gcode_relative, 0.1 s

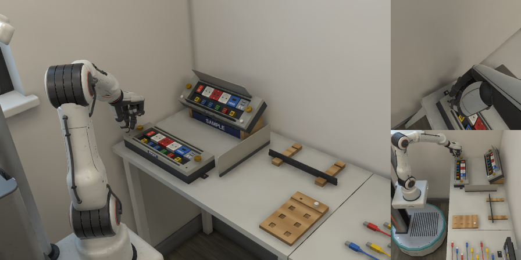R 467 422 99, 6 3 -100, 87 49 7, 2, tips 21 53 176, 34 78 178, 8 75 177, -14 61 80, -32 59 72. Base. Camera -303 -835 929, 57 64 -52, 71 -70 -8

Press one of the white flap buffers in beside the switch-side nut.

G91 G1 X0.0 Y0.0 Z0.0 A0.0 B0.0 C0.0 S0.0
